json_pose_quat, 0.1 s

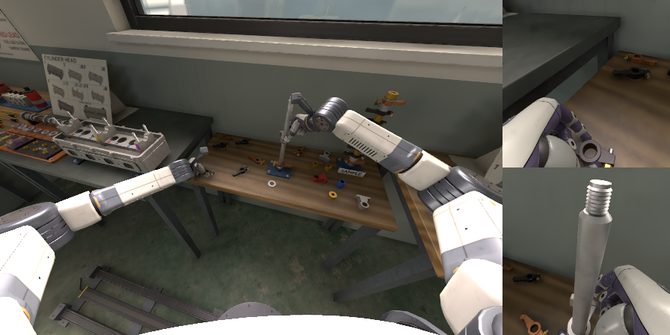R 677 -182 189, 17 47 -87, 94 -33 1, 33, tips 15 14 124, 16 79 125, 6 45 63, -10 43 56, -22 42 51. L 664 166 15, 27 -42 -87, -84 -54 0, 14, tips 15 -25 124, 15 -65 125, 6 -43 72, -10 -40 63, -21 -40 57. Base. Head -4 46. Camera 130 -5 583, 69 -5 -72, -7 -100 0
{"right": {"position": [0.677, -0.182, 0.189], "rotation": [0.147, -0.788, -0.559, -0.213], "gripper": 0.033, "thumb": [0.015, 0.014, 0.124], "index": [0.016, 0.079, 0.125], "middle": [0.006, 0.045, 0.063], "ring": [-0.010, 0.043, 0.056], "little": [-0.022, 0.042, 0.051]}, "left": {"position": [0.664, 0.166, 0.015], "rotation": [0.123, 0.848, -0.463, 0.227], "gripper": 0.014, "thumb": [0.015, -0.025, 0.124], "index": [0.015, -0.065, 0.125], "middle": [0.006, -0.043, 0.072], "ring": [-0.010, -0.040, 0.063], "little": [-0.021, -0.040, 0.057]}, "base": [0.000, 0.000, 0.000], "head": [-0.068, 0.803]}

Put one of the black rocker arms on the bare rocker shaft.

{"right": {"position": [0.677, -0.183, 0.128], "gripper": 0.018, "thumb": [0.015, 0.034, 0.121], "index": [0.017, 0.059, 0.122], "ring": [-0.010, 0.043, 0.055]}, "left": {"position": [0.664, 0.166, 0.016], "gripper": 0.000, "thumb": [0.016, -0.037, 0.122], "index": [0.017, -0.054, 0.122], "middle": [0.006, -0.043, 0.069], "ring": [-0.010, -0.040, 0.060], "little": [-0.020, -0.041, 0.055]}, "head": [-0.066, 0.802]}
